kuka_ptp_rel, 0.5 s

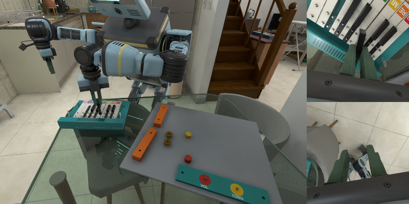R joints 138 74 -86 123 -79 101 78, 419 -351 136, -1 0 -100, -47 -88 0, 32. L joints 129 18 -85 94 -86 96 -57, 515 37 98, 0 0 -100, -73 68 0, 9. Torso joints 268. Base. Camera 940 481 479, -77 -33 -55, -41 91 2

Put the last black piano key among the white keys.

L: PTP_REL {A1 -1.07, A2 -10.33, A3 -0.40, A4 -8.09, A5 -1.73, A6 -1.08, A7 -16.43}
L: GRIP(6.6)
